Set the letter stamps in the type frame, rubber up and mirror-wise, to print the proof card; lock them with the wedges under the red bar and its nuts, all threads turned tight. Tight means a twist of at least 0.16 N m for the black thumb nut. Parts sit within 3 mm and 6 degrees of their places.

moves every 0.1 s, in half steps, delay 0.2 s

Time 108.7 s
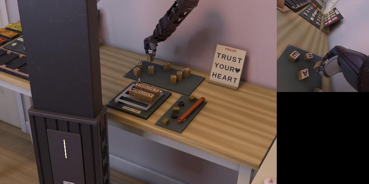C532 R514739707500600500444500583010t513523604i513554605m506538553r491535548l482534543e551642656

R483500367502556500500e505522387
R483498369502556500500e497516406
R483500369500554500500e491514421
R483502367500554500500e486516431
R483502369500554500500e481520440
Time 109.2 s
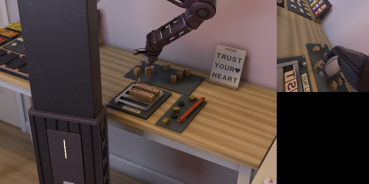C532 R510738672500600500492500600010t513523604i513554605m506538553r491536547l482535542e556648625

R484500379500554500500
R486500393500552500500e473522439
R491508417500542498500e471520441
R494520444498528498500e473520455
R495528470498516500500e477518470
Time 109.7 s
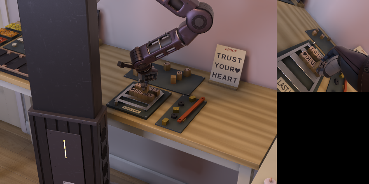C532 R506738638499600501541500591010t513523604i513554605m506538553r491536547l482535542e550653608

R497528490e482514484
R498522500
R498510502
hold
hold
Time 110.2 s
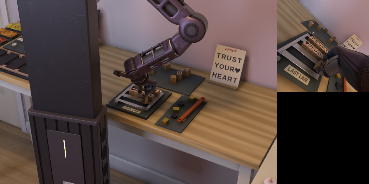C532 R505744630500600500553500585010t513523604i513554605m506538553r491536547l482535542e545657601

R498502502500500498500
R500508502498500498500
R500510502498500498500
R500510502e493504493
R500510500e493504489
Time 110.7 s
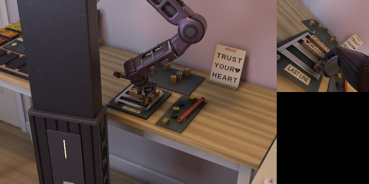C532 R506745630500600499553500585010t513523604i513554605m506538553r491536547l482535542e544658601

R498510500e493504491
R500510500e495502494
R500508500
R502506500
Rt501513496i502487496
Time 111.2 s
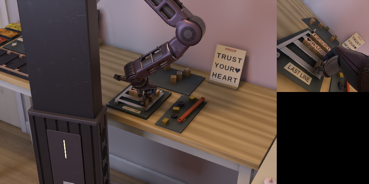C532 R506748630501600499553500585010t513523604i513554605m506538553r491536547l482535542e542659599

R500502500t500506499i501494499
R500502500t500499500i500501500
Rt500497500i500503500
Rt500495500i500504500
R498500502
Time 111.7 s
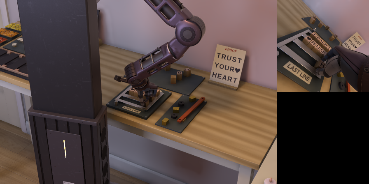C532 R506749630501600499553500585012t513522604i513555605m506538553r491536547l482535542e542659599

Rt500498500i500503500m500500502r500500501l500500501
Rm500499505r500499503l500499503
Rm500498506r500498506l501498505
Ri500501500m499499506l500499503
R498500504m499500505r500500503l501498503
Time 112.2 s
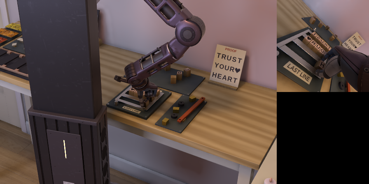C532 R506749630501600499553500585018t512518604i513560605m506537556r492535549l481535544e542659599

Rr500501503l501499502
Rr500500502l501499502
hold
Rr500500501l500500501
R500496500r500500501l500500501
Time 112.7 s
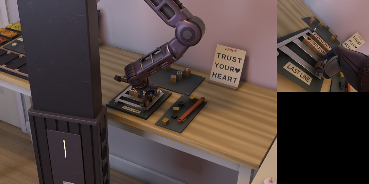C532 R506749630501600499553500585018t512518604i513561605m505536562r492534554l482532549e542659599

R500484500
R499472506500498500500t500498500i500502500
R496468517500492500500
R494474533500480500500
R492486557500464500500
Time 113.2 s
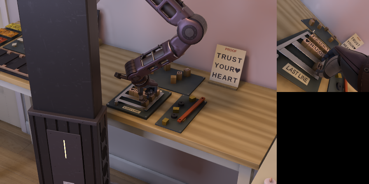C532 R506745631501600499552500586019t512517604i513562605m505536562r492534555l482532550e543658599

R490496586500450500500
R486500610500440500500
R484500627500436500500
R485500631500434502500
R485500633500434502500
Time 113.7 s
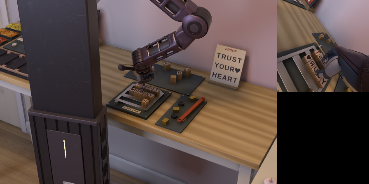C532 R504743651501600499513500599021t512516604i513563605m505536562r492534555l482532550e548655607

R485500633500434502500e510496606
R484502625500436502500e506490622
R486506610500440502500
R490508590500448500500
R493506561500464500500
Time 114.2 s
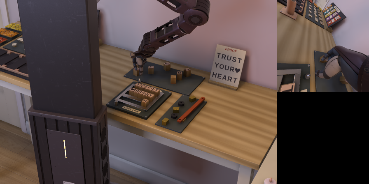C532 R500743685500600500455500589021t512516604i513563605m505536562r492534555l482532550e551655632

R496502535500480500500
R497500512500490500500
hold
hold
R498500500
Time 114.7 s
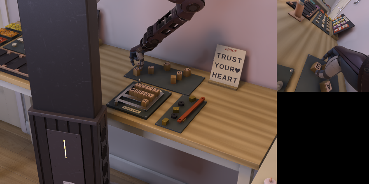C532 R499745696500600500434500575021t512516604i513563605m505536562r492534555l482532550e549651651

hold
R498504500
R498514500
R498524498t500505500i500495500
R498524498
R498518498t500505500i500495500
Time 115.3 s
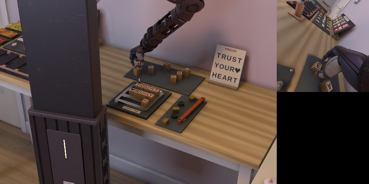C532 R499746696500600500435500576021t512516604i513563605m505536562r492534555l482532550e548652651

Rt500504500i500494500
R498502500t500504500i500495500
R498500500i500494500
Rt500502500i500496499
Rt501507498i501491497m500500499r500500499l500501499
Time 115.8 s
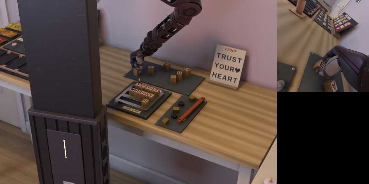C532 R499750696500600500435500576012t513522604i513556606m505536562r492534555l482532550e546655651

Rt501514496i502486495m500500497r500500497l501500498
Rt501515495i502486495
Rt501516495i502486495m500500497l501500498
Rm500500497r500500498l501500498
Rr500500498
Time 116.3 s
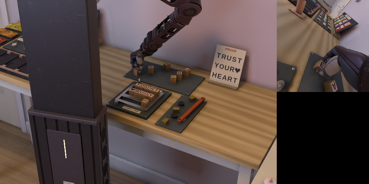C532 R499750696500600500435500576010t512523604i513554605m505537560r492534553l483533548e546655651

Rt502515496m500500497r500500498l500500498
hold
R498490498m500500498r500500498l500500498
R498476498m500500498r500500498l500501498
R498458496502496500500
R499446492500492500500
R499452476500476500500t501515496m500501499r500501499l500501499
